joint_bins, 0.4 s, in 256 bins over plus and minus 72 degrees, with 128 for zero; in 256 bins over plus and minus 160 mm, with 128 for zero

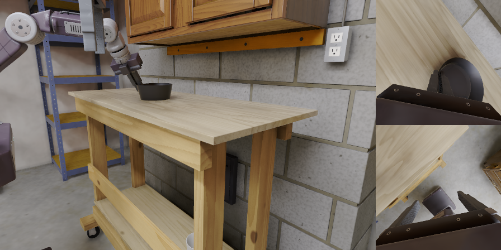R joints 17 9 61 1 110 9, 351 -272 1046, 0 1 -100, -43 -90 -1, 110. L joints -23 37 60 -30 61 80, 617 72 916, 54 24 -81, 66 -71 23, 7. Torso joints 446. Camera 183 -865 1000, 57 78 -24, 81 -59 0

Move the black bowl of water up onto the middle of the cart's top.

128 128 128 128 128 128 255 127 128 128 127 129 129 92 128
